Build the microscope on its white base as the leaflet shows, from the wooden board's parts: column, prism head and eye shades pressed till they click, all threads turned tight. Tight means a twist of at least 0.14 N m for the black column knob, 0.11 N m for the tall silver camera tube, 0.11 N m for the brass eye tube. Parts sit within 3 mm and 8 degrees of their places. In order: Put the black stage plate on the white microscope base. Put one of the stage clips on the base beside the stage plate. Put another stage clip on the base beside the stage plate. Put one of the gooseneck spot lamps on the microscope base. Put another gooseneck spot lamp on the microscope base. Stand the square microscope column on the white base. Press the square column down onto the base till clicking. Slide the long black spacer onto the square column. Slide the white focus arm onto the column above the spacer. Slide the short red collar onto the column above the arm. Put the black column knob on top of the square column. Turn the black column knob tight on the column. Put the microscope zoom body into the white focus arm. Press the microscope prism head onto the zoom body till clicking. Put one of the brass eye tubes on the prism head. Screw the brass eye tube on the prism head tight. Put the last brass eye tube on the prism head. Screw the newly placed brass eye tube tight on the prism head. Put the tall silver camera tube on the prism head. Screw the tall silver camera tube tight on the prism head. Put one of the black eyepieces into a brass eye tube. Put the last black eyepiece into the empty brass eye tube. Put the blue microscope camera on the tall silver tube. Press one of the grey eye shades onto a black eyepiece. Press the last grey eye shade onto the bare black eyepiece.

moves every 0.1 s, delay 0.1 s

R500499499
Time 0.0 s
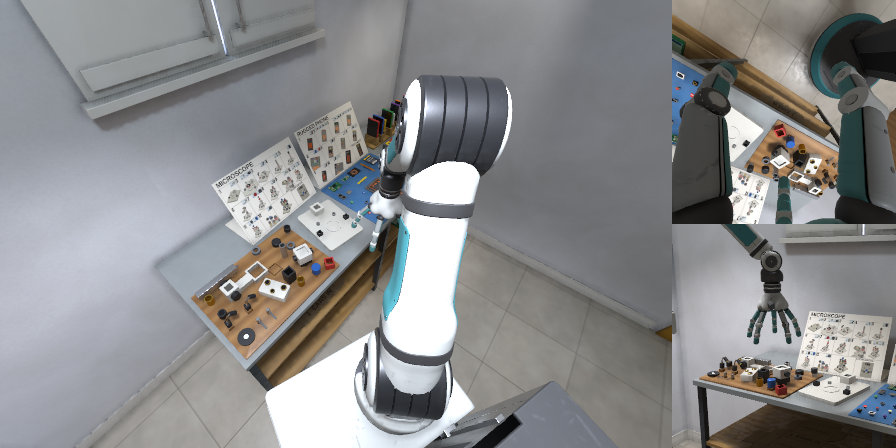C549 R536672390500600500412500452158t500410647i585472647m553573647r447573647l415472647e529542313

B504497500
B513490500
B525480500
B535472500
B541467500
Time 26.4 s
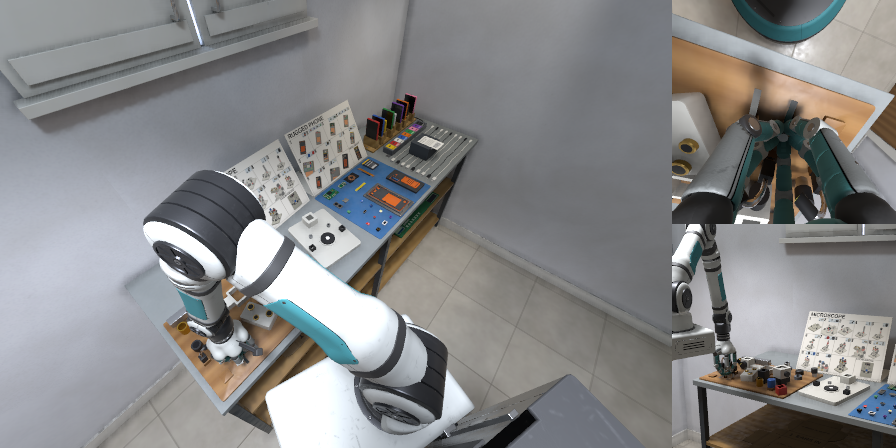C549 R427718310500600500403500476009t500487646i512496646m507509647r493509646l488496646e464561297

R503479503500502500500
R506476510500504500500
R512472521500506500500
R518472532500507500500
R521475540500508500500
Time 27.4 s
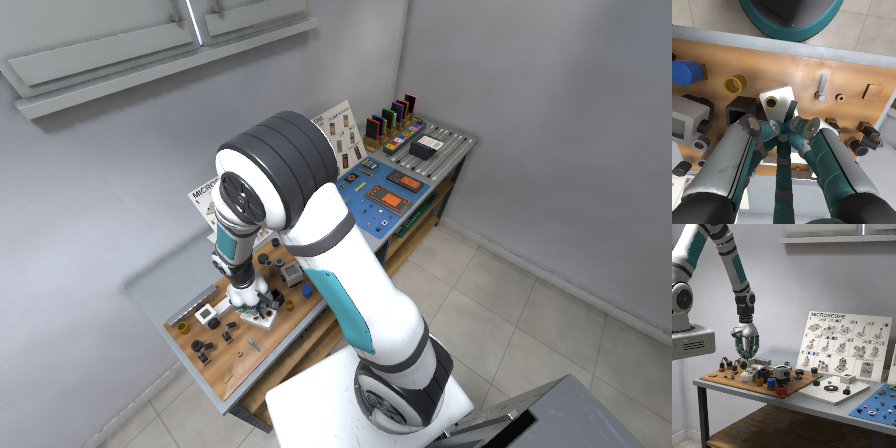C549 R441697338500600499400500497009t500487646i512496646m507509647r493509646l488496646e485548305

R525491547501509500500
R526493547500509499500
R526494547500508499500
R525496548501508500500
R525496547501509500500
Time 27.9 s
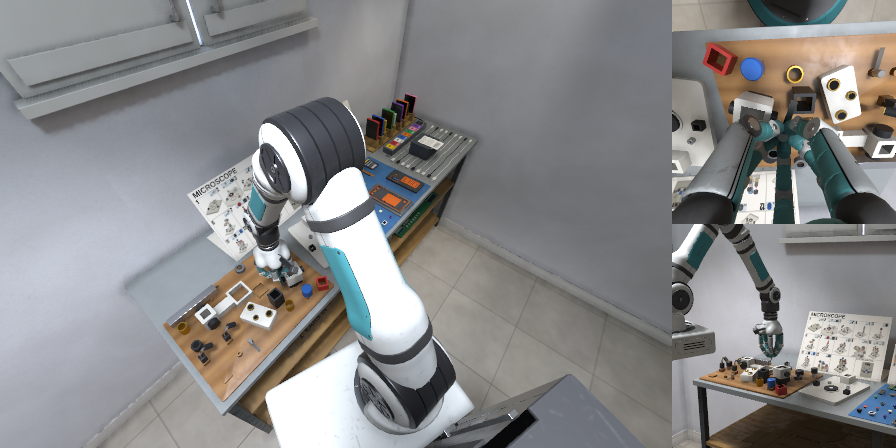C549 R454693364500600499401500513009t500487646i512496646m507509647r493509646l488496646e493549315

R526497547501509500500
R526499547501509500500
R526500547500509500500
R525501548500508500500
R525503548501508499500
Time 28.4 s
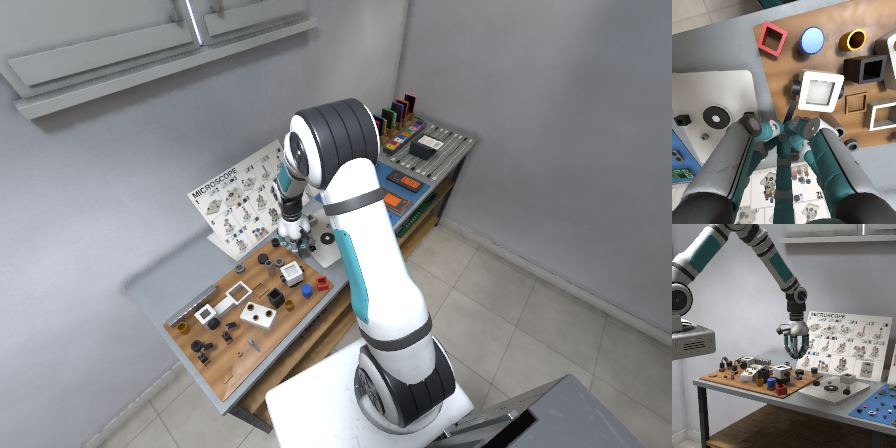C549 R467692389500600499404500530009t500487646i512496646m507509647r493509646l488496646e499555327

R525504547501509499500
R525506546501509500500
R525508546501508500500
R525511546500508500500
R524515545500509500500
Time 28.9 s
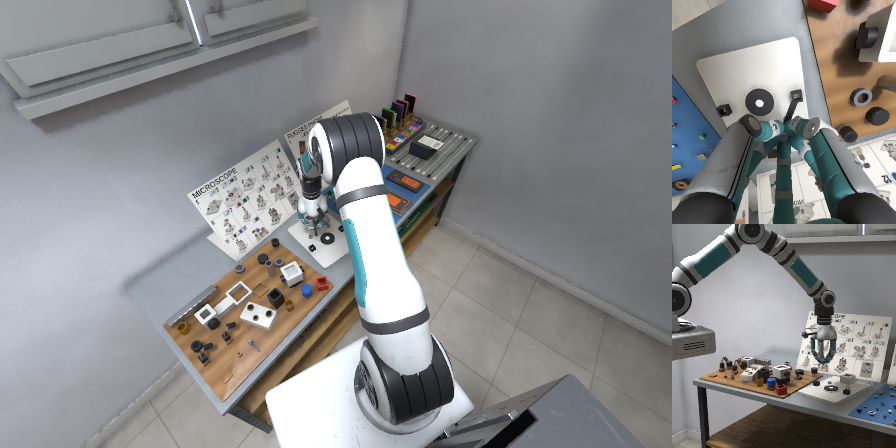C549 R481695415500600499410501544009t500487646i512496646m507509647r493509646l488496646e504567340

R522520540501509500500
R517524531501507500500
R511525520501505500500
R505522509501504500500
R501514502
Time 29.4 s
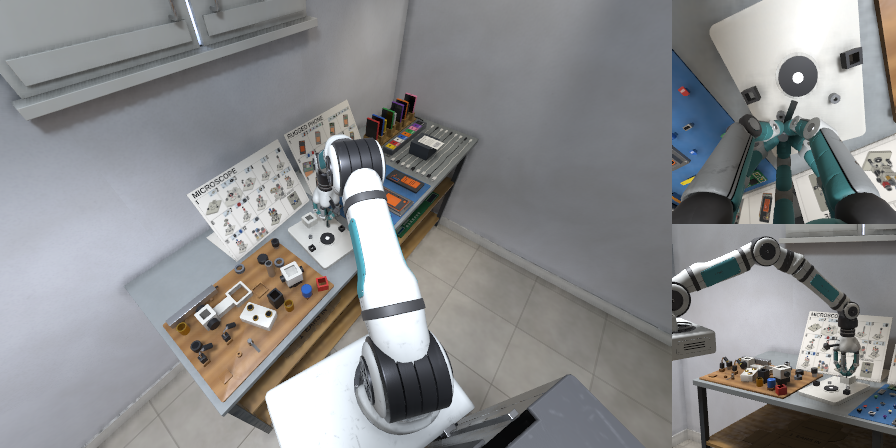C549 R490707434500600499417501556009t500487646i512496646m507509647r493509646l488496646e508586352

R500505499
hold
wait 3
R500499499
hold
R500499499
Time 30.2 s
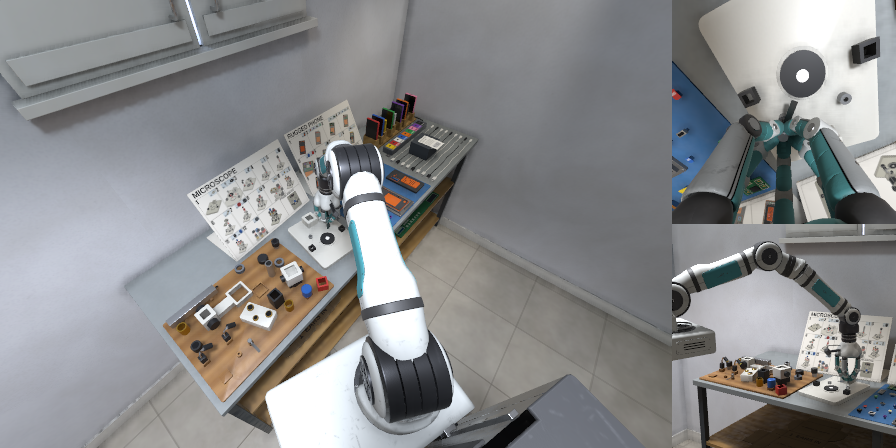C549 R491711435500600500418500558009t500487646i512496646m507509647r493509646l488496646e508588354

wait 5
R500500499
R500502499
R501504499499500500500
R501505499
R501504499
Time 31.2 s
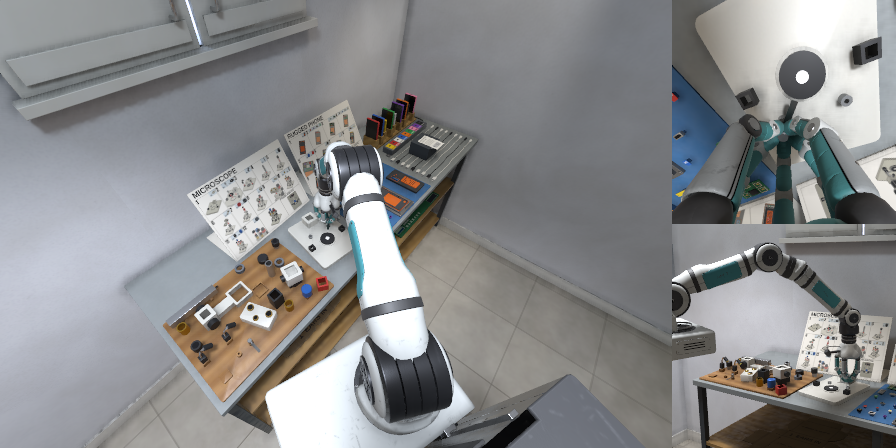C549 R491712435500600499418501558009t500487646i512496646m507509647r493509646l488496646e508589354

R500504499
R501504499
R501505500
R501504500
R500504499
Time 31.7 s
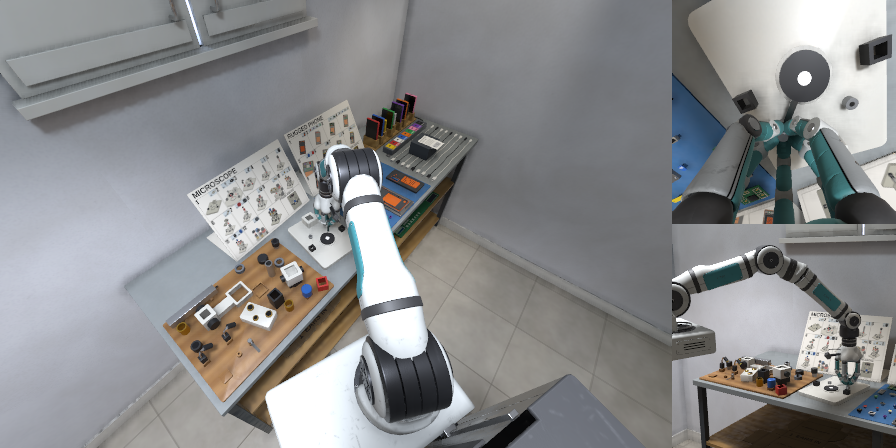C549 R491715435500600498418501558009t500487646i512496646m507509647r493509646l488496646e508592355

R500504499m491488491r508488492
R500505499
hold
R501499499
hold
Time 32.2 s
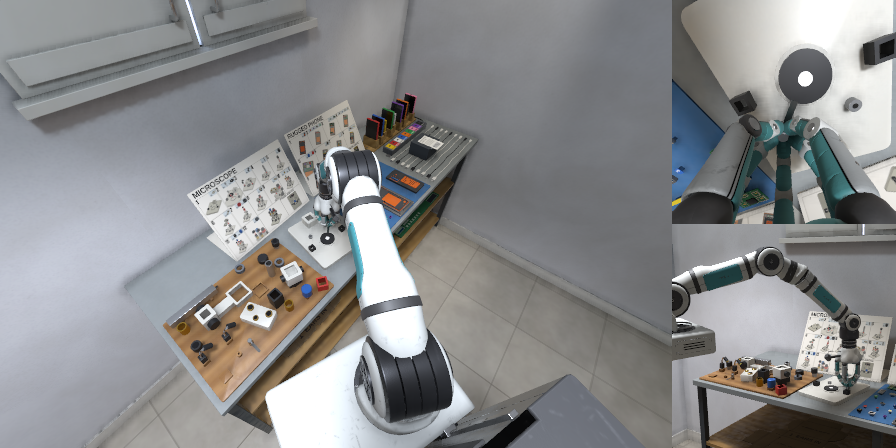C549 R491717435500600499418501558008t500487646i512496646m507509647r493509646l488496646e508593356

hold
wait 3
R500500498499501500500t500506497i490503494m494492494r505492495l510503494
Rt500501499i498501499m499498499r501498499l502501499
R500500499500500500500t500499500i501500500m500501500r500501500l499500500
Rr500501500
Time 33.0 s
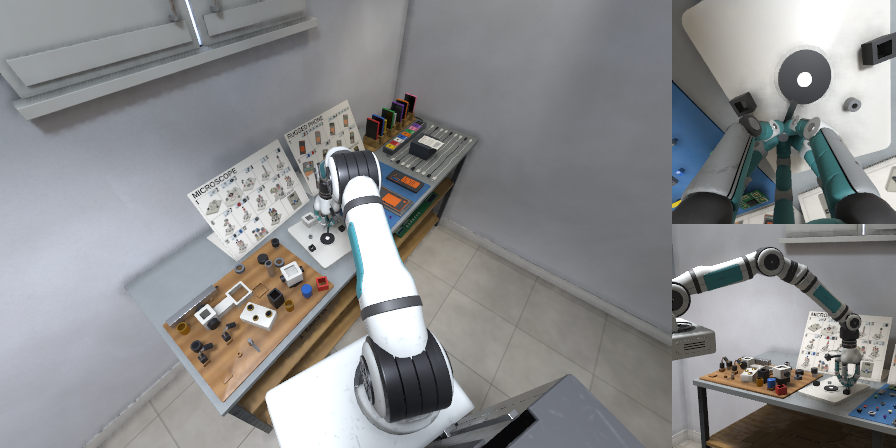C549 R491717435500600498419501558010t500486646i512496647m507510647r492510646l487496646e508593355

Rt500499500m500501500r500501500l499500500
Ri501500500m501501500r499501500
Rt500496499i504499499m502503499r498503499l497499499
Rt500494500i508497499m505506499r495506499l494498499
Ri507497500r496505500
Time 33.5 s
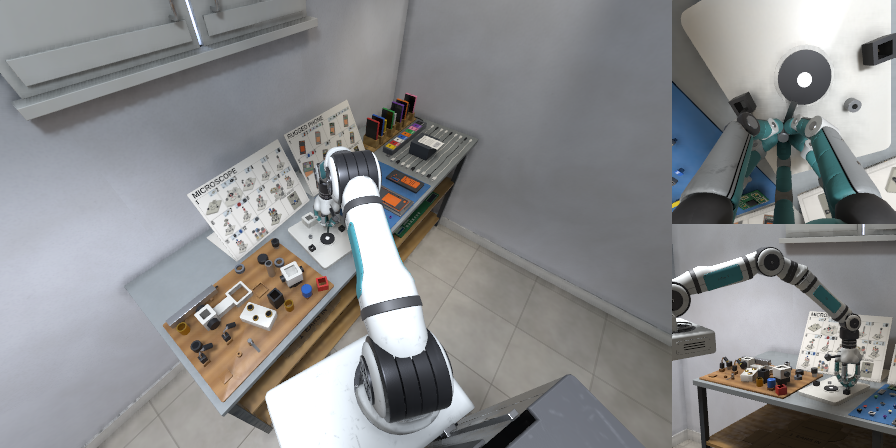C549 R491717434500600498419501558014t500484646i514495646m508512647r491512647l485495647e508593355

R501498499t500500501i502499501m502502501r499502501l499500501
R501491499m500500501
R500483498i498501500
R497479493
R493480485
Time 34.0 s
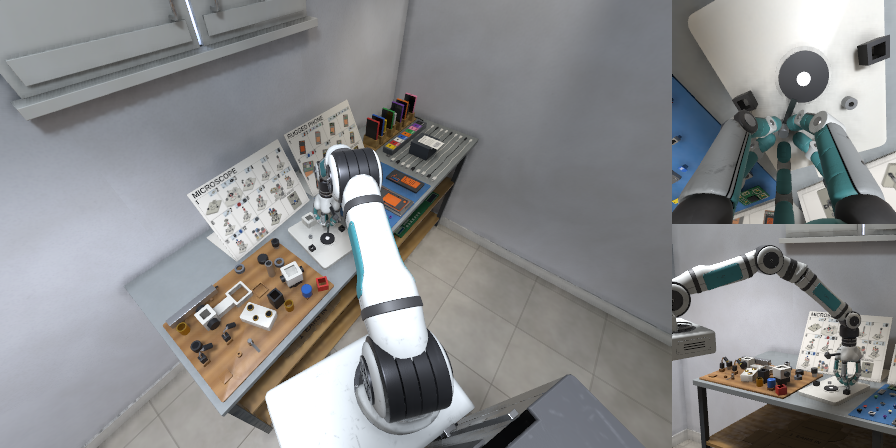C549 R491714434500600498419501558022t500481646i519494647m511515647r489516647l482494647e508591354

R488481474500499500500
R484481465
R480483458500499500500
R479486454500499500500
R478488452500498501500
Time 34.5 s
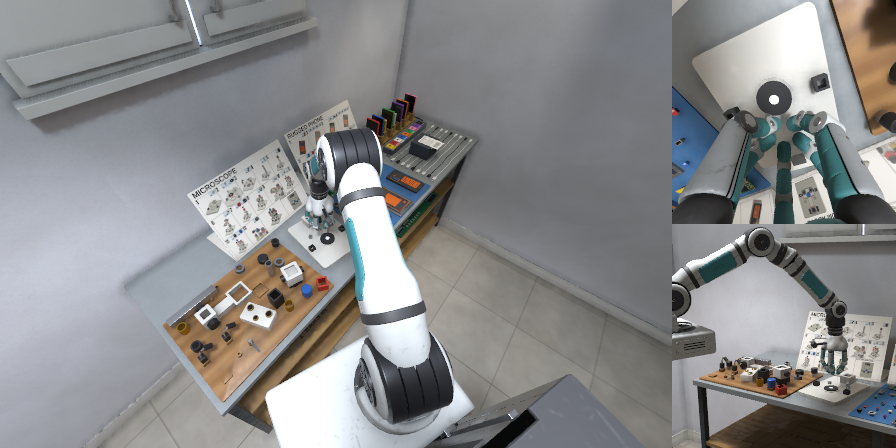C549 R483704420500600499418501557022t500481646i518494646m511515647r489515647l483494647e505575346

R478489453
R478490453499499500500
R478491453499499500500
R478492453500499500500
R479493452500499500500
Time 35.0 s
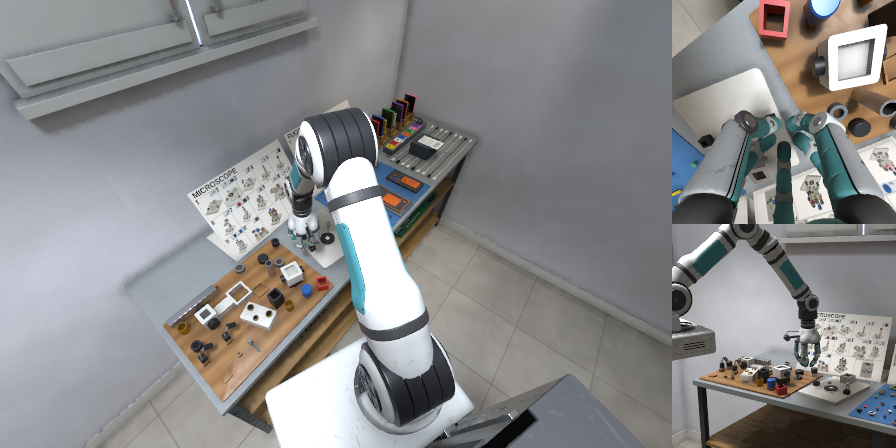C549 R471699395500600499416500555022t500481646i518494646m511515647r489515647l483494647e499560332

R479493452
R478493453500499501500
R478494453500498501500
R478495453
R478495453499499500500
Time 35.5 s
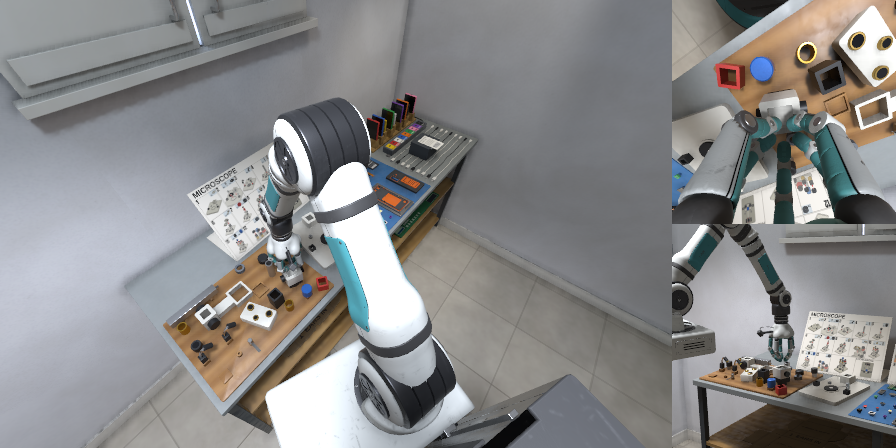C549 R459695369500600500415500553022t500481646i518494646m511515647r489515647l483494647e494551319

R479495453499499500500
R479496452
R478497452500499501500
R478497453500498500500
R479497453
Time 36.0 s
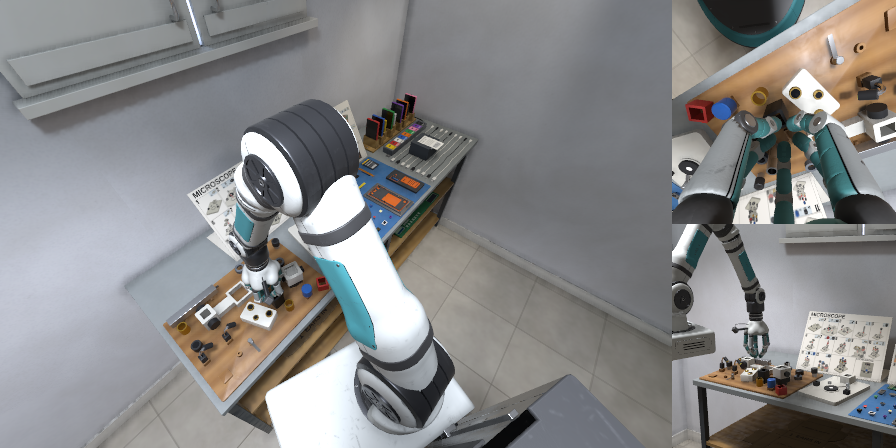C549 R446694344500600500414500552022t500481646i518494646m511515647r489515647l483494647e489546306

R480499455499499501500
R482500459499499501500
R485501468
R489503476500499501500
R495507487
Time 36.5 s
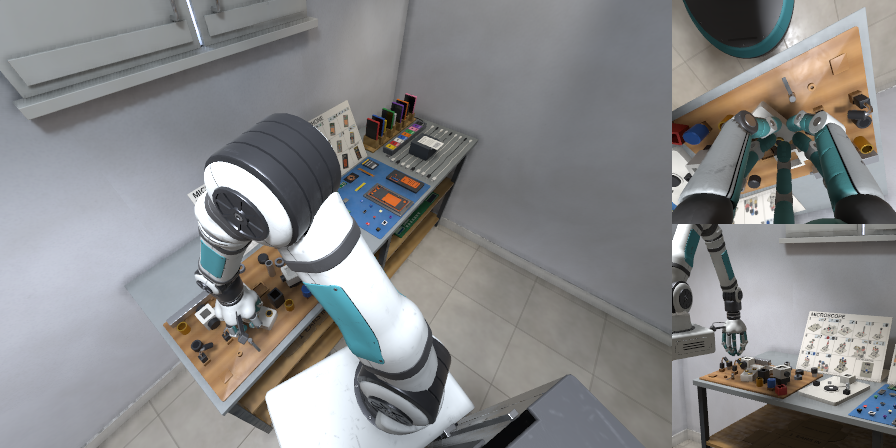C549 R436693322500600500413500550022t500481646i518494646m511515647r489515647l483494647e485545296

R500513495
R501522500499500500500
R501528500
R501525500
R501518500
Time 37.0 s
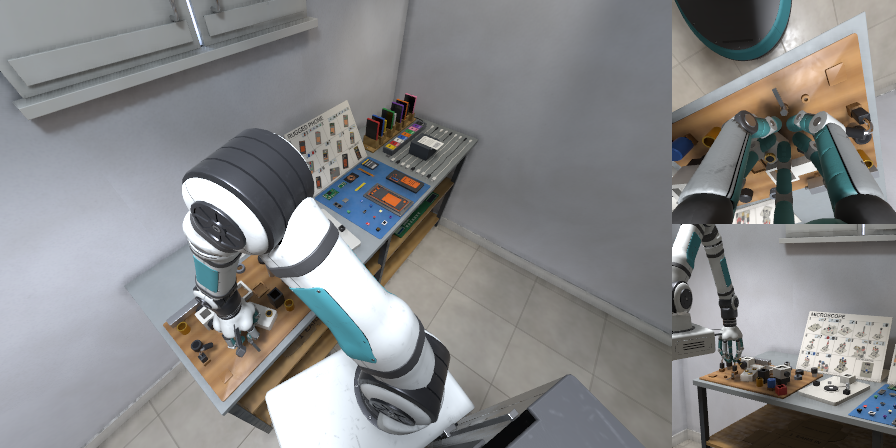C549 R434703318500600500413500549022t500481646i518494646m511515647r489515647l483494647e477550297

R501509500
R502503499
hold
hold
hold
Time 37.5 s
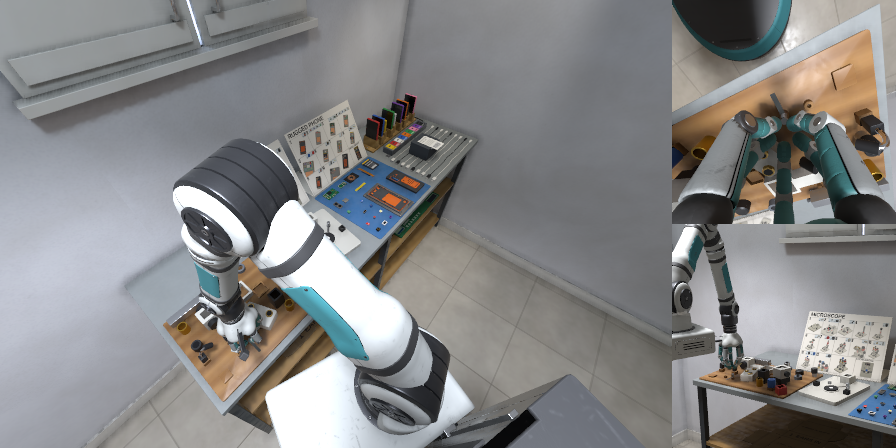C549 R434708318500600500413500549022t500481646i518494646m511515647r489515647l483494647e474553299

R501499500
hold
R501499501
R502499501
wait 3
R501506499t500498500i502500500m501502500r499502500l497499500
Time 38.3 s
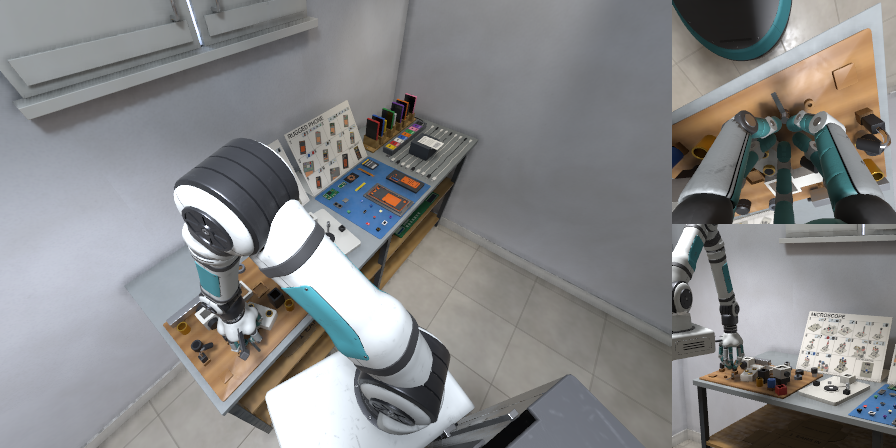C549 R434708319500600500413500549022t500481646i518494646m511515647r489515647l483494647e474553299

R501513499
R501517500t500498500
R501517500
R501515500
R501510500
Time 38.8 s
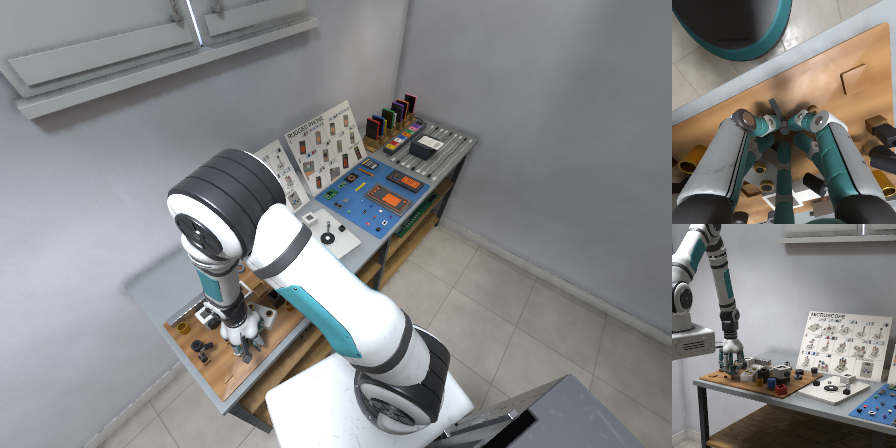C549 R434716318500600500413500549026t500479647i520494646m512517647r488517647l480493647e469558302

R501505500
hold
hold
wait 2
R501499499t500503500i497501500m498497500r502496500l504501500
R501500499t500505500i495501500m497495500r503495500l505502500
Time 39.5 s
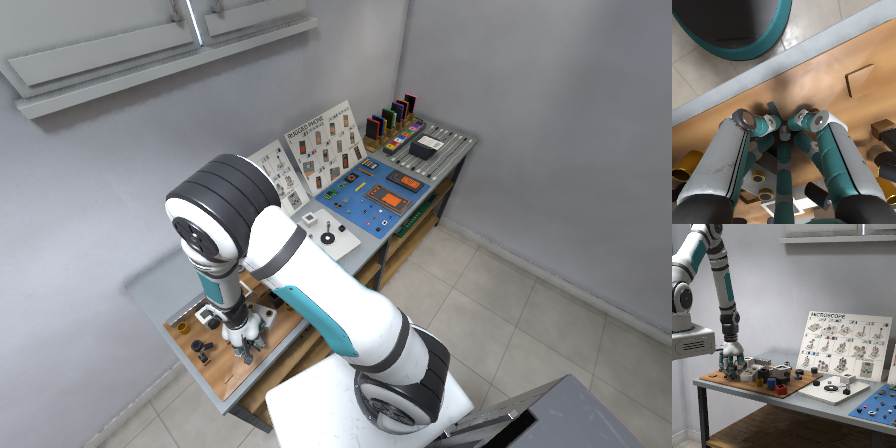C549 R434718319500600500413500549026t500479647i520494646m512517647r488517647l480493647e467560303

Rt500505500m497495500l505502500
Rt500505500i495501500m496495499r504495499l506502499
Rt500505500i495502500m496495499r504495499l506502499
Rt500505500i495502500m496495500l505502500
Rt500500499i495502500m499500500r500500499l501500500
